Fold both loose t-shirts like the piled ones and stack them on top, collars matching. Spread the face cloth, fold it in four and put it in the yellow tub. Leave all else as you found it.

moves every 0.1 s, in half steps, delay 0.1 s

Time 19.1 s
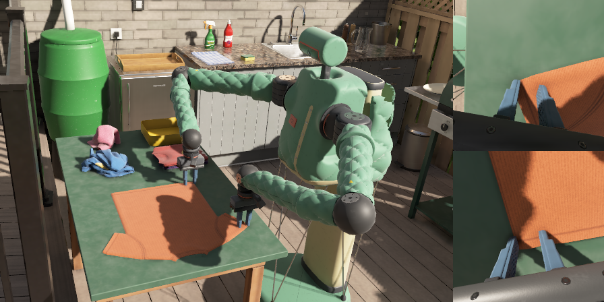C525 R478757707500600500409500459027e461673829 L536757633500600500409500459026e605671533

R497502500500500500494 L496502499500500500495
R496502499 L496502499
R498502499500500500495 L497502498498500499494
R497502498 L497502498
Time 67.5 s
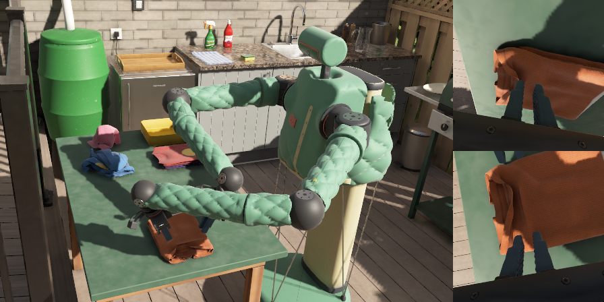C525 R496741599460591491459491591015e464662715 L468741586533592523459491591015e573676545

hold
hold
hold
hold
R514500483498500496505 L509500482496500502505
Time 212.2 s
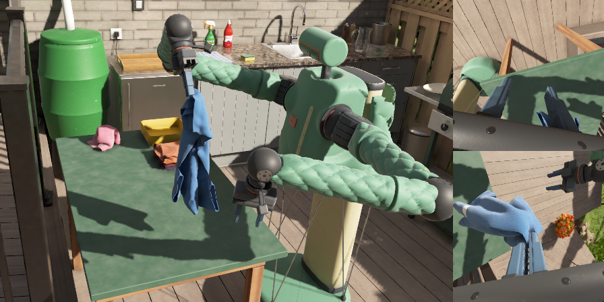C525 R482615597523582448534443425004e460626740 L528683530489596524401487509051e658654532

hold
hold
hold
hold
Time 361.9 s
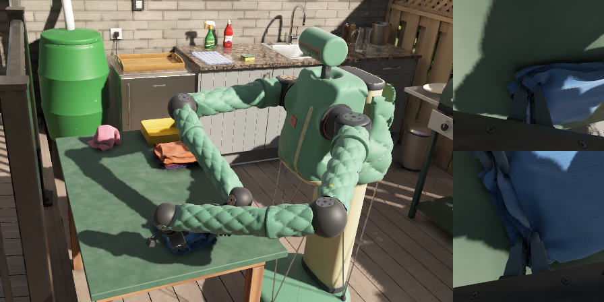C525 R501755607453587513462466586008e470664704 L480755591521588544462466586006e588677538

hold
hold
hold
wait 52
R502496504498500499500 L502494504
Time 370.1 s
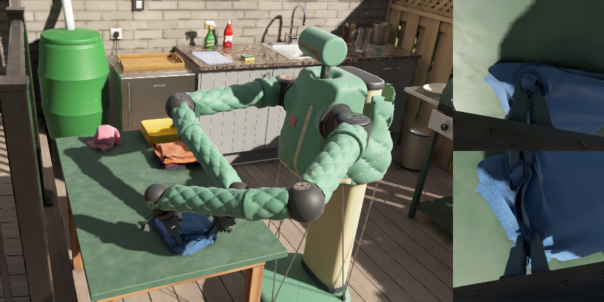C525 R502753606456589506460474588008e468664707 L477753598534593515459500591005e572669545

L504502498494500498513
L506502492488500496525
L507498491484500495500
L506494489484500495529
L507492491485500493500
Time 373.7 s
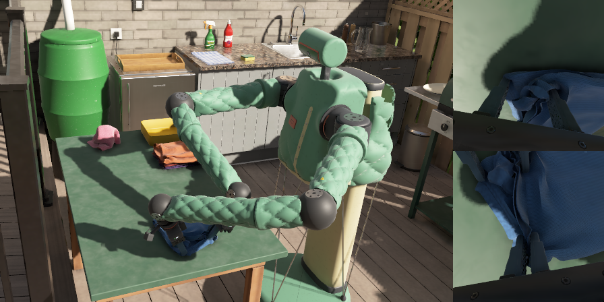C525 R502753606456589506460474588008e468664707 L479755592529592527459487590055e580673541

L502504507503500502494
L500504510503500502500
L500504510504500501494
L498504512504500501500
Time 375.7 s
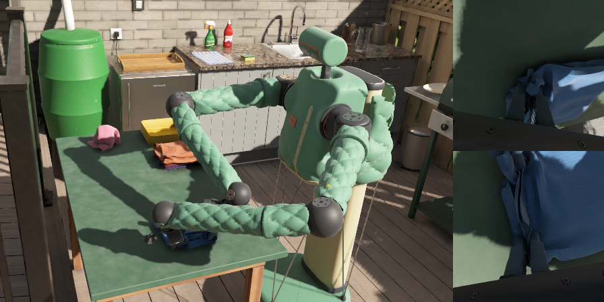C525 R502753606456589506460474588008e468664707 L477755597520586546462463585010e586678539

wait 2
R500492503 L502498504497500498500
R499484504 L502490507
R499476507502500501500 L501480508494500498500
R499472507 L502472507494500498500
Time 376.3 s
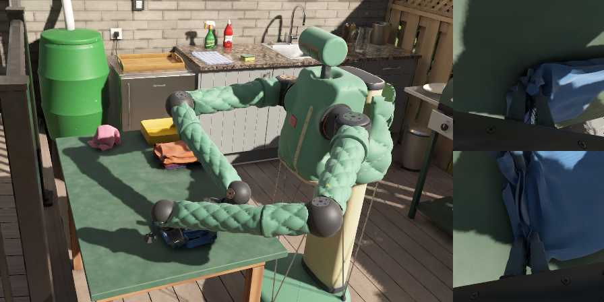C525 R501752606456589506460474588008e467663708 L477754597521587545461465585009e585678540

R499468507502500501500 L501464506494500498500
R499470507503500500500 L501464506494500498500
R501472508 L499466507494500498500
R499476507502500501500 L501470506495502496500
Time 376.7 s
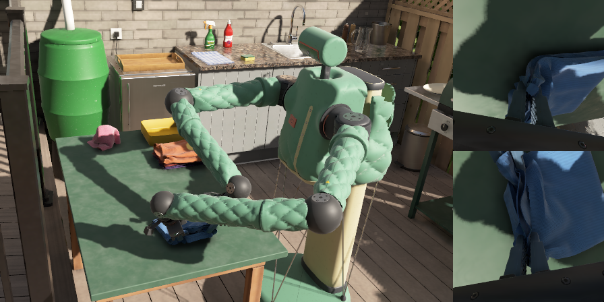C525 R501746607455589508460472588008e467660709 L477748598522588542461469587009e584674539

R499480504502500501500 L499476504497500498500
R499484504 L500482503
L500490503498500499500
hold
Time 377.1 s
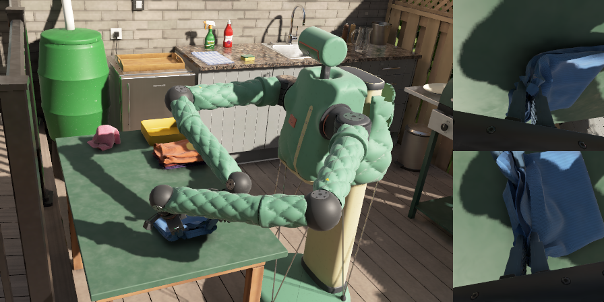C525 R501743608455589509461471587008e467657709 L477744598523589540460471587009e584672540

hold
hold
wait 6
R499476507497500500500 L499474507497500500500e485492506
R498454516496500499500 L496452515494500498500e478476508
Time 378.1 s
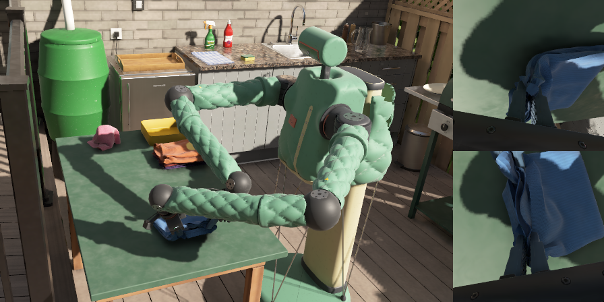C525 R501743608455589509461471587008e467657709 L477744598524589540461472587009e583672540

R493434525492502497500 L491428524491500498500
R491424534489502494500 L490420533490500497500
R487420536488500496500e478468554 L487416533488500496500
R486424540488500496500e477466561 L487420536489500494500
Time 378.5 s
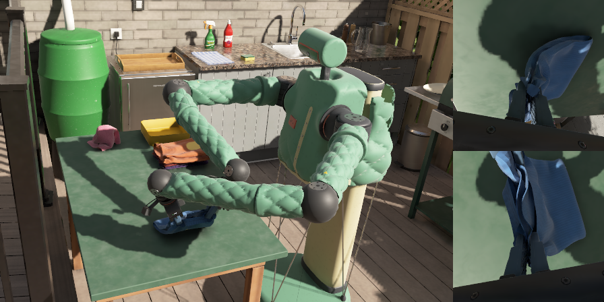C525 R499732612457590505461477589008e463652717 L475732602525590535460477589009e580665541

R486426543491498495500 L485424539491498495500
R484432549491494495500 L486430543491494495500
R480428551492492497500 L482428549491492495500
R478432559492492497500 L482430555491492495500e450464532
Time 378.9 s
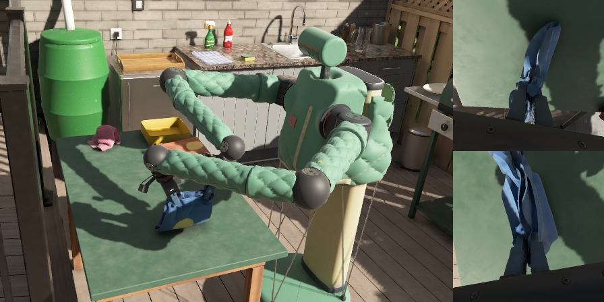C525 R496717621460592497458485589008e458644731 L472717609527592529458484589009e573657544

R478432564492494497500 L481432559492492497500
R478438567492494497500 L483438558492492497500
R481444566494492495500 L484444559492492497500
R481450569494490495500 L486450560492492497500
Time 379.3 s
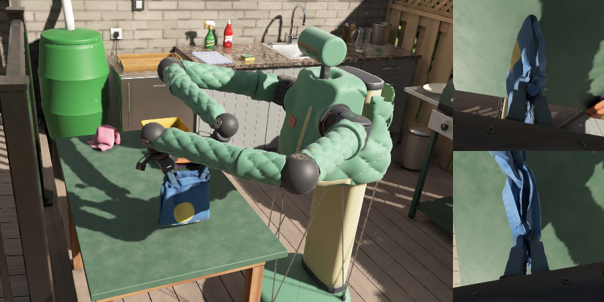C525 R491703633463592490453491588008e454638749 L467703621528592525452491587009e565649550

R484454572495486496500e491494598 L489454563495486496500e456476534
R487458574497482498500e496496596 L490458564497482498500
R489460575498480499500e497500600 L494460562497478498500
R488462580498480499500e501506605 L498462567498478499500
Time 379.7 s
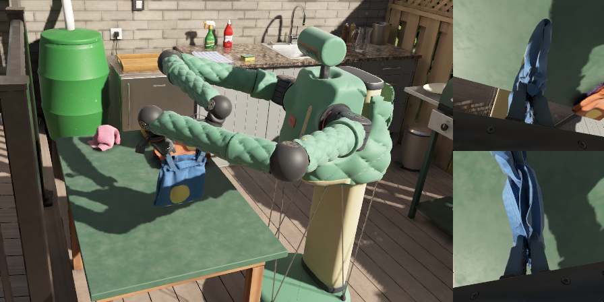C525 R487694647466593483445495583008e452636770 L464694633528593524445495583009e558642555

R488464583498478499500e506508609 L499462568498478499500
R490464584498478499500e510510610 L501464570498478499500
R490466587500478497500e515510614 L504466572500478497500
R492468588500480497500 L507468572500478497500
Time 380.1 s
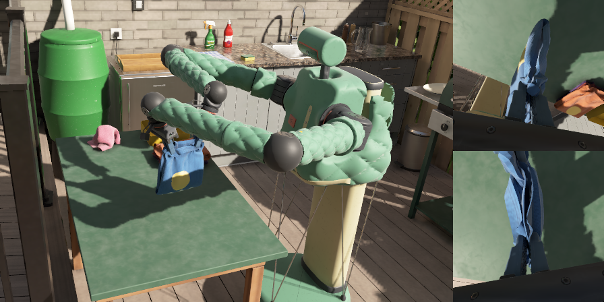C525 R484687663470593477433497574007e454635792 L464687646525593527433497574009e554637559

R492472588500480497500 L510470571498478499500
R492474588498478499500 L511474573498478499500
R493478586498478499500 L511478573498478499500
R493480586498478499500e538526609 L509480573500478497500e472484532
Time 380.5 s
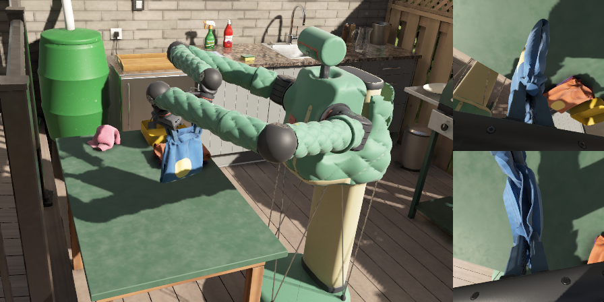C525 R482682681475593472422498563007e458638816 L465682661522593530422499563009e550633564

R494484585500478497500e544526606 L510482571500478500500e474482530
R495484583500478497500e547528601 L511486573500478500500e475484529
R497488584500476500500e551530599 L513488574500476500500e474488530
R497490584500476500500e555530595 L516488574500474500500e475486531
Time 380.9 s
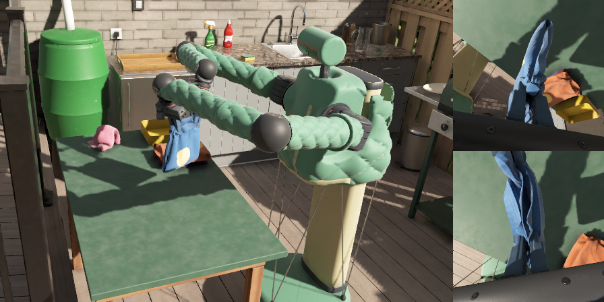C525 R480678700481593468413500550007e468642840 L466679677518593532413500550009e546627569

R499490586500476500500 L518490578502474501500e474484533
R500490587500476500500 L519490579502474501500e474482536
R500490587502474501500 L522490581501474498500e473478540
R500490590503474500500 L524490580500474500500
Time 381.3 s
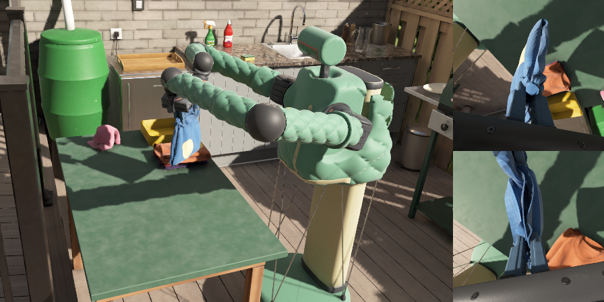C525 R478677718487593464406500534007e481647860 L469677693512593535406500534009e542622575

R502490588501474498500 L525492584502476501500
R503492587500476500500 L527492582502476501500
R505492588500476500500 L528492584503474500500
R506492586500476500500 L529492582500474500500e477462555
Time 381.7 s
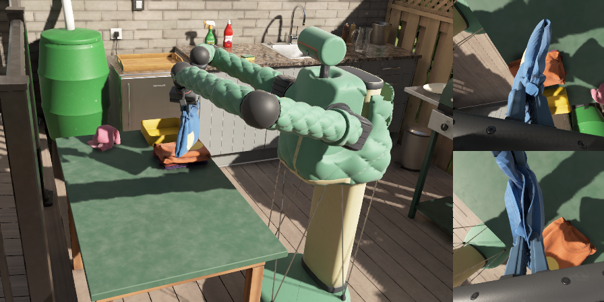C525 R478676736494593463401500517007e496653877 L473676710506593536401500517009e538615584

R507494585500474500500 L529494582500474500500e477458561
R508494583502474501500 L531494583500474500500e479454565
R508496580503474500500 L531496580502474501500
R508496577501476498500 L532496579502474501500
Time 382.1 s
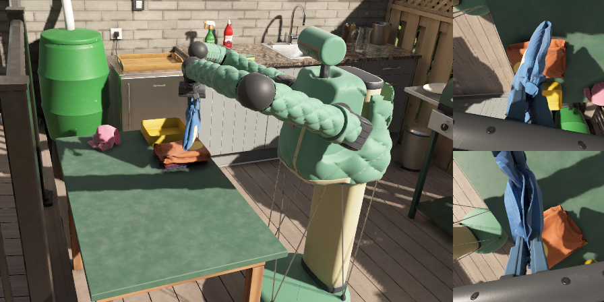C525 R478675754500593462400500499007e514658890 L478675728499593537400500499009e534605595

R510498574500476500500 L533500577502474501500
R513500574500474500500 L536500577500474500500
R517502572502474501500 L539502577500474500500
R517504569502474501500 L540504575502474501500e495448587
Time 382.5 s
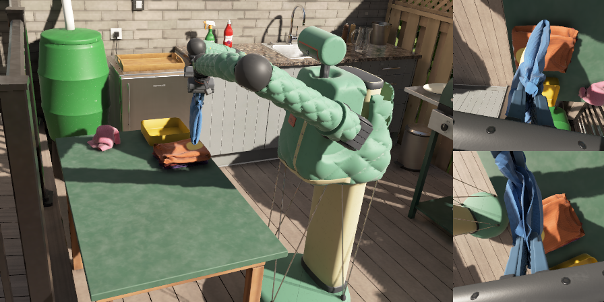C525 R480675770507593463402500481007e528662898 L484676744492593536402500480009e532594609

R517504562500476500500e551518520 L538504568502476501500e499450586
R517504556501478498500 L536504561502478501500e501456582
R515502542501484498500 L528504548500484500500e499470568
R509502530502488501500 L521502535500488500500
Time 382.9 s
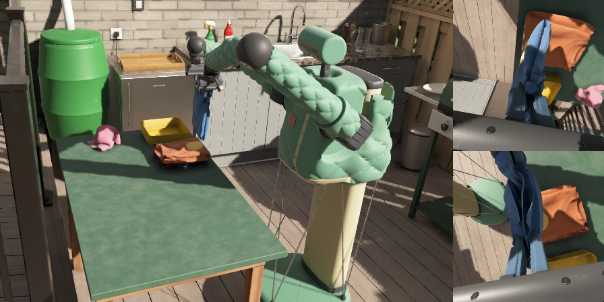C525 R483677784513593465406500465007e540665903 L491677759486593535407499464009e533583626

R506500515502492501500 L512498517
hold
hold
hold
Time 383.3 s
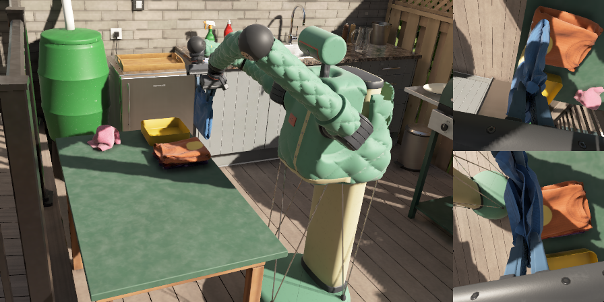C525 R483677789515593466409500459007e543666904 L494678764484593534409499459009e534579632

L503498500500498500500
L504498501
R506496499
R505496497
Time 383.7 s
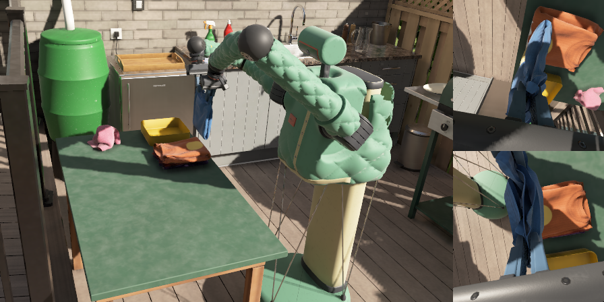C525 R483677788515593466409500459007e544666904 L494678764484593534409499459009e534579633

hold
hold
hold
hold
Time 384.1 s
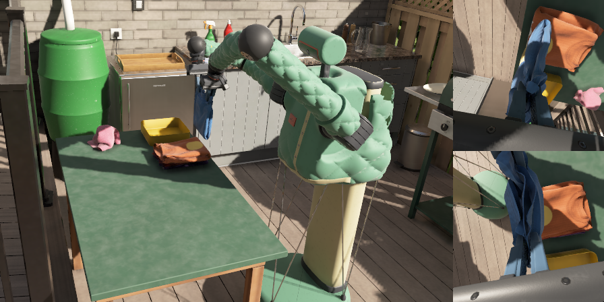C525 R484677788515593466409500459007e543666904 L494678764484593534409499459009e534579633

hold
hold
hold
hold
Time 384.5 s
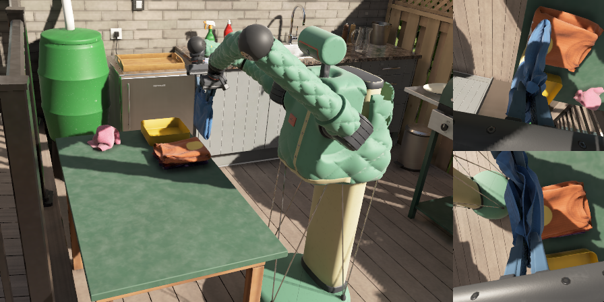C525 R484677788515593466409500459007e543666904 L494678764484593534409499459009e534579633

hold
hold
hold
hold
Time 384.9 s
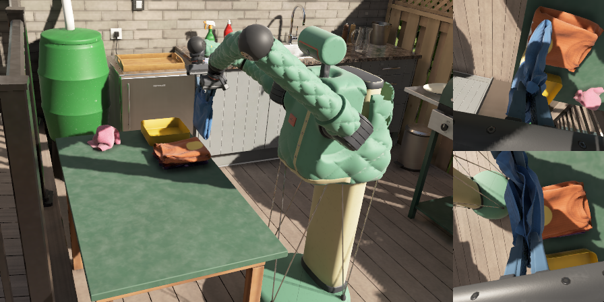C525 R484677788515593466409500459007e543666904 L494678764484593534409499459009e534579633

hold
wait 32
R505510497 L505508497
R505524494500500497500 L509522495502498497500
R505538494501500496500 L511538493
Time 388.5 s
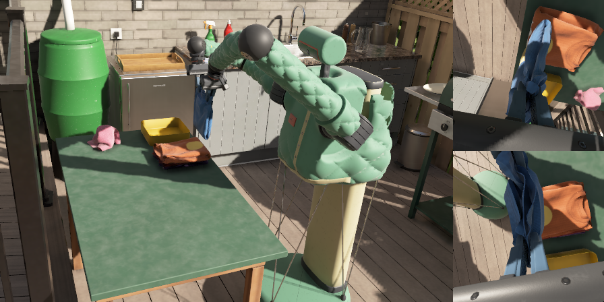C525 R484678788515593466409500459007e544666904 L494679764484593534409499459009e534579633

R505544494502500494500 L507544491504500495500
R503548492502500494500 L505546491504500495500
R499546492502498494500 L500544490503500492500
R487544490505498491500 L489544489505500491500
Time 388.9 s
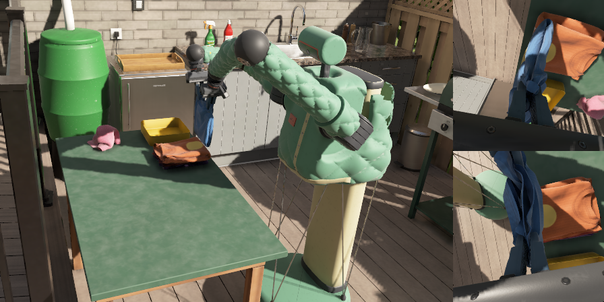C525 R484688787519592467409504460007e544666905 L495688763487592536409504459009e531584631

R476540489506500489500 L477544487506498489500
R468540485506500489500 L467540487506498489500
R466538486505500491500 L466536486504500488500e462572483
R467534487505500491500 L467534484504500488500
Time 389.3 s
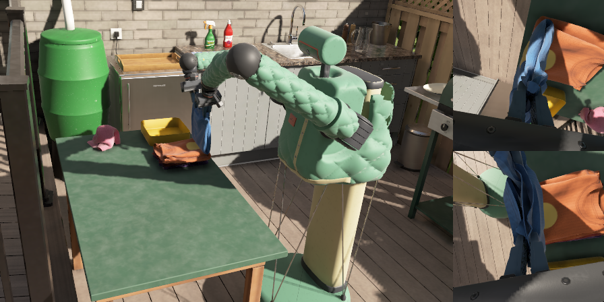C525 R479697785525592470409512459007e538664902 L490697761494592539409511459009e524595627

R468530485505500491500 L467532484505498491500
R467528484505500491500 L467530484503498492500
R464528481503500492500 L464530484503500492500
R461528482503500492500 L462528483505500491500
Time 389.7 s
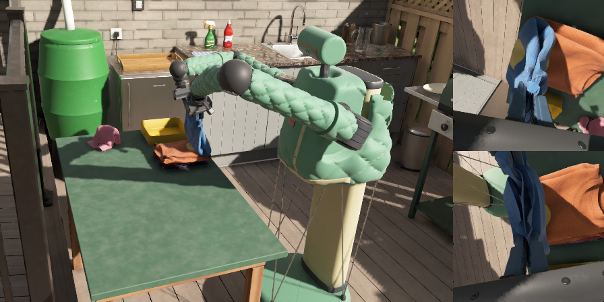C525 R472705782532591473411519460007e528664898 L483705757501591542411519459008e519607623

R462528483505500491500 L462528483505500491500
R462528483505500491500 L461530482505500491500
R464530484503500492500 L462530483505500491500
R464530484503500492500 L464530484505498491500
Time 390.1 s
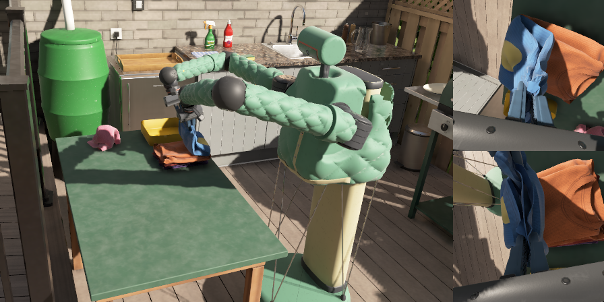C525 R464711778538589476412526460007e518664893 L474711754507589544412526461008e515620618

R465530483503500492500 L464530484503498492500
R465530483505500491500 L465530483503500492500
R464532484505500491500e445502464 L465532483505500491500
R466532486503500492500e446500465 L466532486505500491500
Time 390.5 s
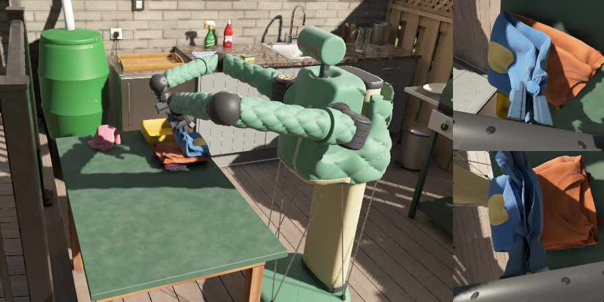C525 R455718775543587478414533461007e508665887 L466718751512588547414533461008e513632616

R466532486503500492500 L467534487503500492500
R467534487503500492500 L470536486503500492500
R471534485503500492500 L470534486503498492500e486554514
R476534489502500494500 L474534487503498492500e487554513
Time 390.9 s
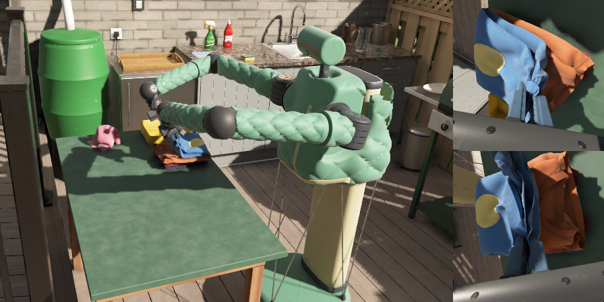C525 R448726772549585480416539462007e500665881 L459726748517585549416539463008e511643615

R477530490504500495500 L477530490502500494500
R483524492502500497500 L483522492502500497500
R491518493 L492518494
R497506498500500500500 L495508496
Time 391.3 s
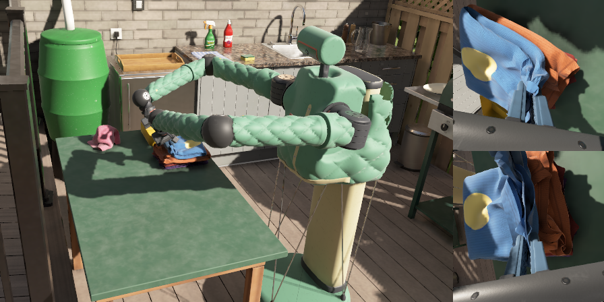C525 R443733770552583482418543463007e494666876 L454733746521583551418543463008e509651615

R501498498 L501500498
hold
hold
hold
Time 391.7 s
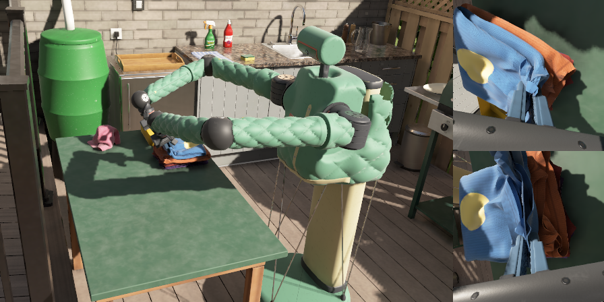C525 R442734769552583482418543463007e493667875 L453734745521583551418543463008e509652615

L501498498500500497500
R501496498
L503496500
R502496497
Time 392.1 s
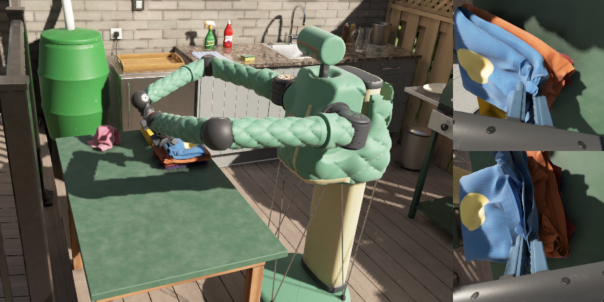C525 R442734769552583482418543463007e493667875 L453734745522583551418544463008e509653616

R502496497
hold
hold
R503496500501500498500
R503496500501500498523 L503496500502500501521
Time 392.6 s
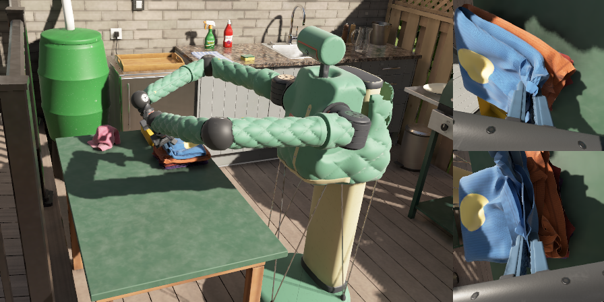C525 R442734769552583482418543463007e493667875 L453734745522583551418544463008e509652616

R506490502 L507490501
R512480504 L512482502
R512478504 L512480502
R509486502502500501500 L507486501
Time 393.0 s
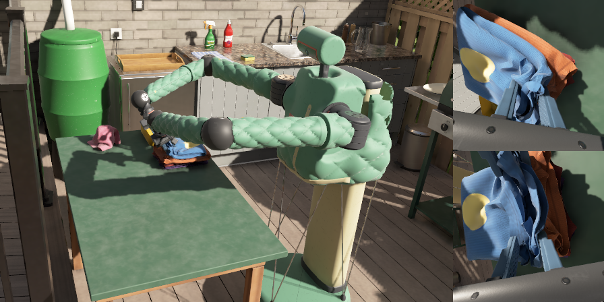C525 R442733770553583482418544463030e494667876 L453733745522583551418544463029e509652615

R504494501 L503494500
hold
hold
hold
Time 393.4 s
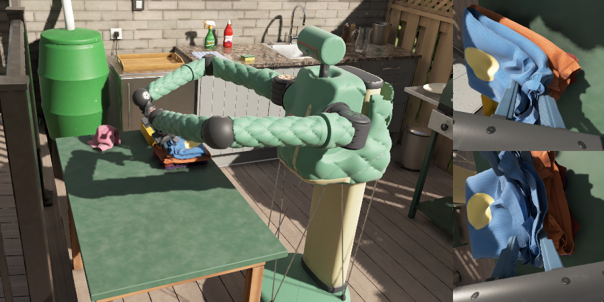C525 R443732770552583483418544463030e494666876 L454732746522583551418544463029e509651615

hold
hold
L504496498
L504496495
hold
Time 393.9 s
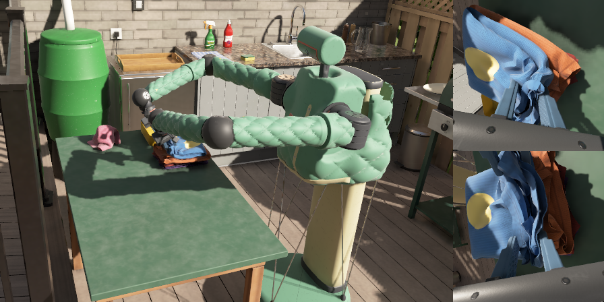C525 R443732770552583483418544463030e494666876 L454732746522583551418544463029e509651615

hold
hold
hold
R488494493499500502500 L489492494498500503500
R473490486496500505500 L473490489495500506500
